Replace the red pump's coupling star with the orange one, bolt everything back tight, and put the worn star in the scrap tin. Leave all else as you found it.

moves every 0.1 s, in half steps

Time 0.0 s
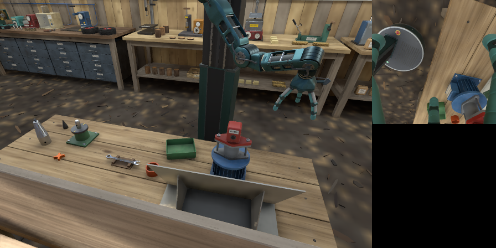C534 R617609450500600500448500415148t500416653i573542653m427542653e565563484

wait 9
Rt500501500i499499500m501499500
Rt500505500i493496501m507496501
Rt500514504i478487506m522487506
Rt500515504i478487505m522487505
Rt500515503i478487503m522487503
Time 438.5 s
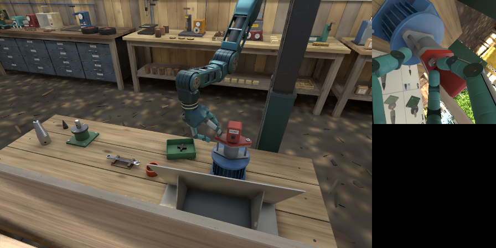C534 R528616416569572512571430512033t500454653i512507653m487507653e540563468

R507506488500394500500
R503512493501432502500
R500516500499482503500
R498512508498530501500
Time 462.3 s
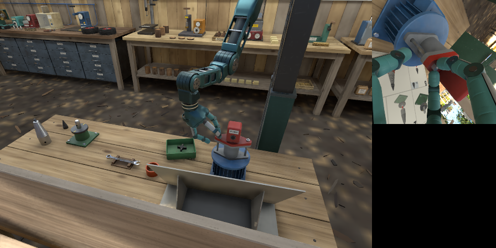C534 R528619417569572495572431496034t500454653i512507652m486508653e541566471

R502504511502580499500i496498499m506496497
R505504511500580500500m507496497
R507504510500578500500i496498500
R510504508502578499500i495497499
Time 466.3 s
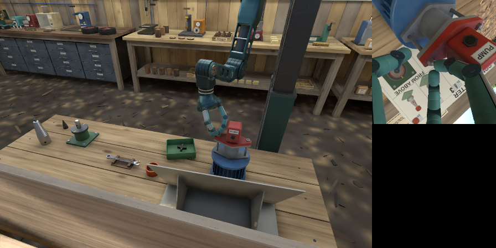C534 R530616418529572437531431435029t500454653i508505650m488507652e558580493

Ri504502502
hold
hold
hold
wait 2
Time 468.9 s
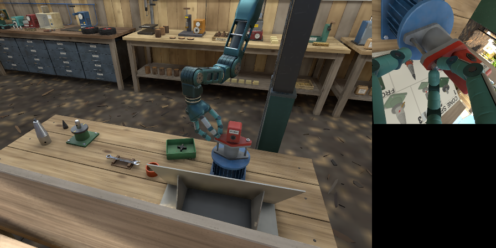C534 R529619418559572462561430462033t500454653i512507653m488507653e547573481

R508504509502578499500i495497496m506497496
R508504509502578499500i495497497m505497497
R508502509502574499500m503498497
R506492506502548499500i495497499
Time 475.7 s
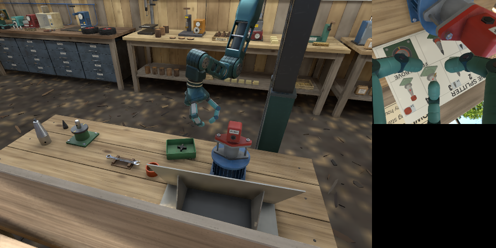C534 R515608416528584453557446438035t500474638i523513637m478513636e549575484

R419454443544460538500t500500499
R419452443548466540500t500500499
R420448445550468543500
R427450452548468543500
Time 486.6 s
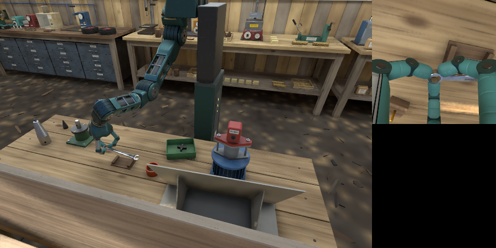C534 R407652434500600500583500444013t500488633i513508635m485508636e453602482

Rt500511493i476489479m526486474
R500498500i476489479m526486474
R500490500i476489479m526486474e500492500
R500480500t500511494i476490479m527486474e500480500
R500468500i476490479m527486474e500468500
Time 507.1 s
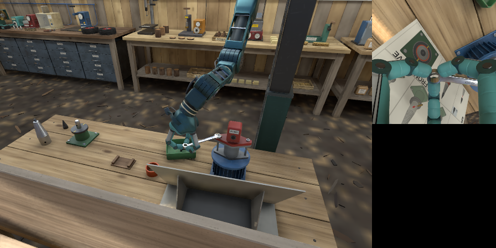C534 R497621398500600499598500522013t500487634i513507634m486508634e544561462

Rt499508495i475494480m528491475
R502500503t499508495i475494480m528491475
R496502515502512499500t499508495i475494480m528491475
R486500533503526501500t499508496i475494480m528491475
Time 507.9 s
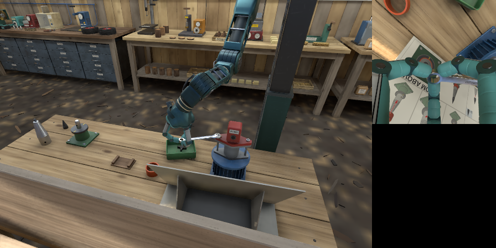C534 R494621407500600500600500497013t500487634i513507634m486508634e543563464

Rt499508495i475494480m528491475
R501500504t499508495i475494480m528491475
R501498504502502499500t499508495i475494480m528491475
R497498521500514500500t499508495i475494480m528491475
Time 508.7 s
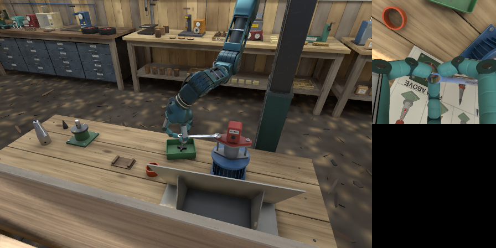C534 R493620412500600500598500482013t500487634i513507634m485508634e543564467

R499500506502500499500t499508495i475494480m528491475
Rt499508495i475494480m528491475
R497500521502512499500t499508495i475494480m528491475
R496500541500526500500t499508495i475493480m528491475
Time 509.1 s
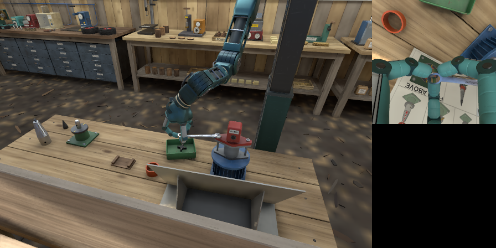C534 R493621413500600501598500479013t500487634i513507634m485508634e543565467

R497500538500524500500t499508495i475493479m528491475
Rt499508495i475493479m528491475
R498498508t499508495i475493480m528491475
Rt499508495i475493480m529491475
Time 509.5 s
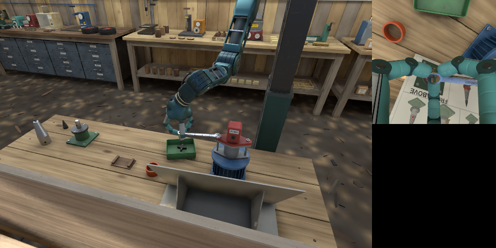C534 R493621417500600500595500469013t500487634i513507634m485508634e543566469

Rt499508495i475493479m529491475
R498500504500498500500t499508495i475493479m528491475
R499500498500494500500t499508495i475493479m528491475
R498498494500492500500t499508495i475493479m528491475
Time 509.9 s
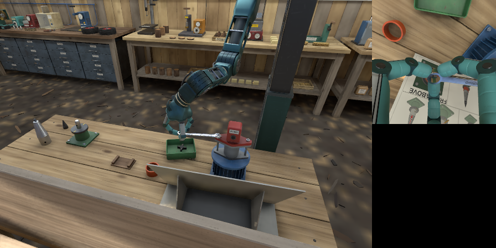C534 R493621417500600501596501472013t500487634i513507634m486508634e543566469

R499498491500492500500t499508495i475493479m528491475
R494498492500494500500t499508495i475493479m528491475
R491498494t499508495i475493479m528491475
R485498496t499508495i475493479m528491475
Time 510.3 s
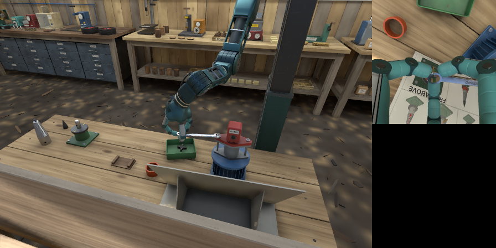C534 R492621415500600501597501475013t500487634i513507634m486508634e543565468

R483498497t499508495i475493479m528491475
R482498495t499508495i475493479m528491475
R484498494t499508495i475493479m528491475
R491496497t499508495i475493479m528491475
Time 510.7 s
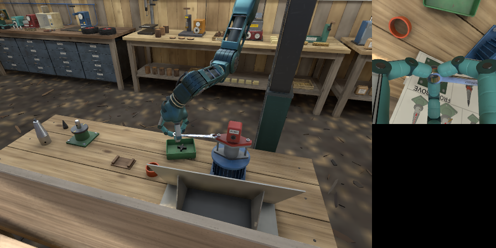C534 R488620414500600501597501475013t500487634i513507634m486508634e540563466

R497498499t499508495i475493479m528491475
Rt499508495i475493479m528491475
Rt499508495i475493479m528491475
R498498501499500498500t499508495i475493479m528492475
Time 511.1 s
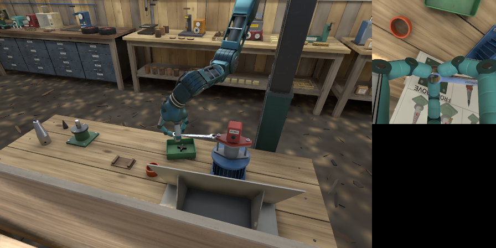C534 R488620414500600500597501475013t500487634i513507634m486508634e540562466

R493488500498504497500t499508495i475493479m528492475
R484474498495510496500t499508495i475493479m529492475
R488474493483532492500t499508495i475493479m529492475
R502484489470558484500t499508495i475493479m529492475
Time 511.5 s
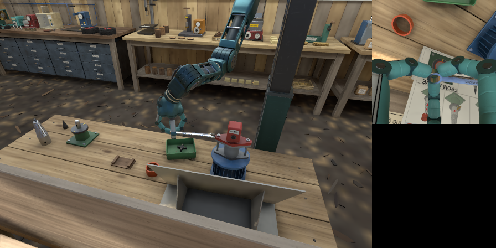C534 R486616413504600491591493459013t500487634i513507634m486508634e538561465

R518492476463574477500t499508495i475493479m529492475
R531492460459580474500t499508496i475493479m529492475
R546492446460584472500t499508496i475493479m529492475
R562492435461584466500t499508496i475493479m529492475
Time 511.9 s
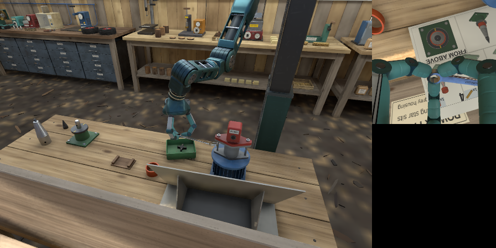C534 R494614403507590458549460422013t500487634i513507634m486508634e536561467

R575490429467582464500t499508495i475493479m529492475
R586490426471580464500t499508495i475493479m529492475
R595488430478578464500t499508495i475493479m529492475
R603490439486576464500t499508495i475493479m529492475
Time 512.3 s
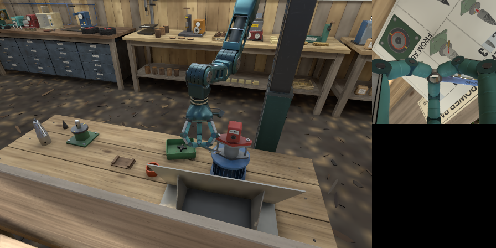C534 R510612388499580441495441420013t500487634i513507634m486508634e542563465

R610492449491574465500t499508495i475493479m529492475
R613494461497572466500t499508495i475493479m529492475
R618496475502570467500t499508495i475493479m529492475
R620500485507566467500t499508495i475493479m529492475
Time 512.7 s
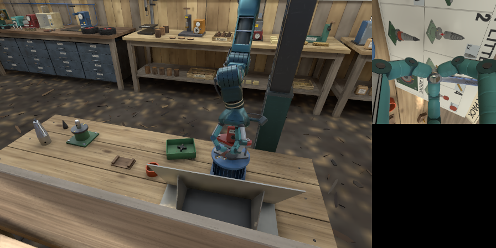C534 R534611379486581443441447439013t500487634i513507634m486508634e553565464

R618504496512562468500t499508495i475493479m529492475
R619504505513558470500t499508495i475493479m529492475
R618508511516556473500t499508495i475493479m529492475
R616512516518554473500t499508495i475493479m529492475
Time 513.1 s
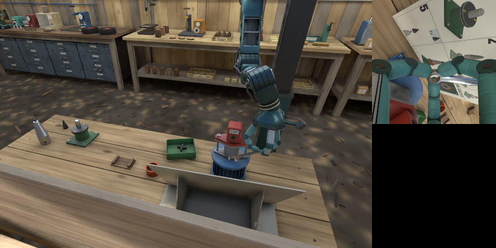C534 R560612380483589459410468469013t500487634i513507634m486508634e563567463

R614512520518552473500t499508495i475493479m529492475
R615514525519554475500t499508495i475493479m529492475
R613516526521558474500t499508496i475493479m529492475
R610516528522564476500t499508496i475493479m529492475
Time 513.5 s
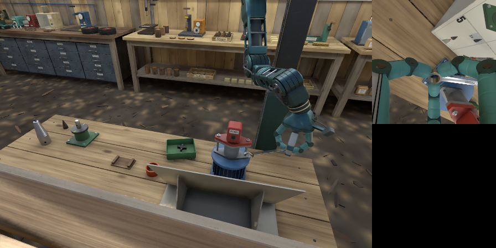C534 R588616386489598482401491511013t500487634i513507634m486508634e572567464

R597516527523572477500t499508495i475493479m529492475
R580516523522580478500t499508495i475493479m529492475
R547512517516570484500t499508495i475493479m529492475
R514508510511552491500t499508495i475493479m529492475
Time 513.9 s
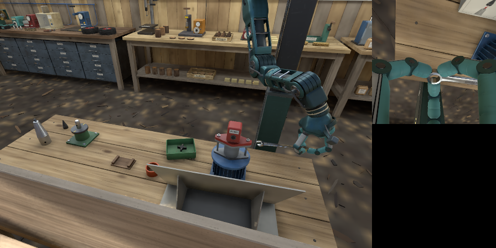C534 R602619391497600500419498558013t500487634i513507634m486508634e578568465

R486504504505528497500t499508496i475493479m529492475
R472504504500510500500t499508496i475493479m529492475
R476502504t499508496i475493479m529492475
Rt499508495i475493479m529492475
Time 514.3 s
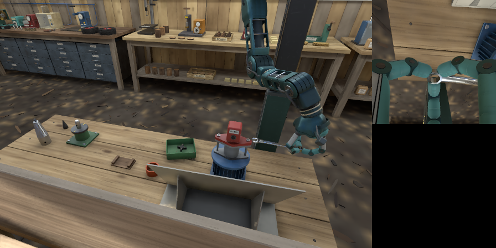C534 R598620391498600501424498565013t500487634i513507634m486508634e576570467

Rt499508495i475493479m529492475
Rt499508495i475493479m529492475
Rt499508495i475493479m529492475
R502498513500490500500t499508496i475493479m529492476
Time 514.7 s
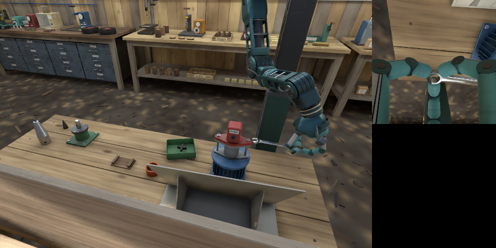C534 R598620392498600501424498564013t500487634i513507634m486508634e576570467

R505498530500480500500t499508496i475493479m529492476
R509498539502476499500t499508496i475493479m529492476
R509496539502476499500t499508495i475493479m529492475
R506498527501482502500t499508495i475493479m529492475
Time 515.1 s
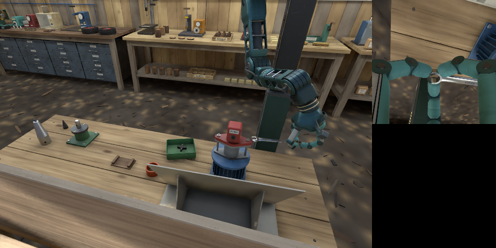C534 R600619399499600500414498550013t500487634i513507634m486508634e576572472

Rt499508495i475493479m529492475
Rt499508496i475493479m529492476
Rt499508496i475493479m529492476
R500498500t499508496i475493479m529492476
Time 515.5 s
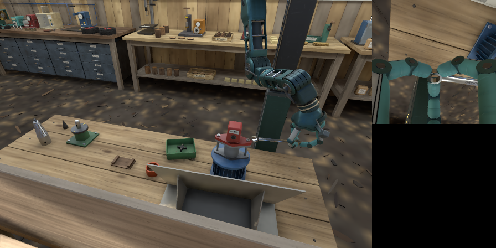C534 R600620400498600501413498549013t500487634i513507634m486508635e576573472

Rt499508495i475493479m529492475
R500500500t499508495i475493479m529492475
R494504499499502498500t499508495i475493479m529492475
R492504498t499508496i475493479m529492476
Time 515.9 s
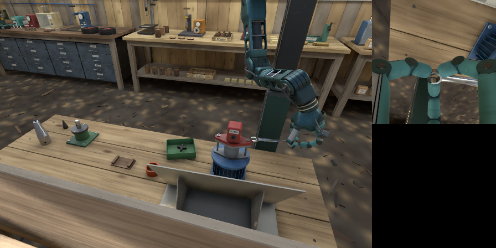C534 R600620400499600500413499550013t500487634i513507634m486508634e576573473

R494504499t499508496i475493479m529493476
R499500498t499508496i475493479m529493476
Rt499508495i475493479m529493475
Rt499508495i475493479m529493475
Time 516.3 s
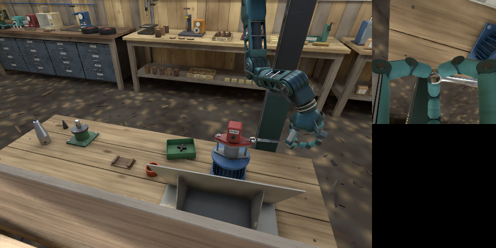C534 R599620399499600500413499550013t500487634i513507634m486508634e575573473

Rt499508495i475493479m529493475
R502500499t499508496i475493479m529493476
R500502500t499508496i475493479m529493476
R497502499t499508496i475493479m529493476
R493500500t499508495i475493479m529493475
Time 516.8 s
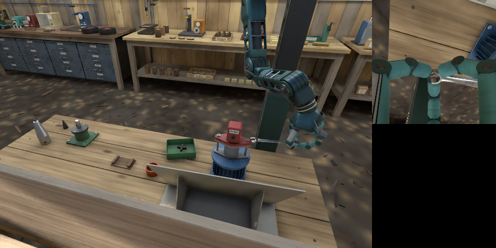C534 R599621399499600500413499550013t500487634i513507634m486508635e575573473

R491498501t499508495i475493479m529493475
R491498501t499508495i475493479m529493476
R490500499t499508496i475493479m529493476
R490500499t499508496i475493479m529493476
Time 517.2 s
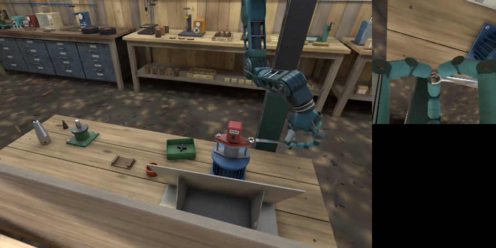C534 R597621399499600500413499550013t500487634i513507634m486508634e575573473

R493500500t499508495i475493478m529493475
R494500499t499508495i475493479m529493476
Rt499508495i475493479m529493476
R498498501t499508496i475493479m529493476
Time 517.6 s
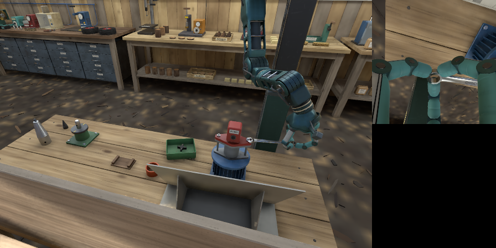C534 R596620399499600500413499550013t500487634i513507634m486508634e574573473

Rt499508495i475493478m529493475
Rt499508495i475493478m529493475
Rt499508495i475493478m529493475
R497500492500506500500t499508496i475493479m529493476
R492500474501518502500t499508496i475493479m529493476
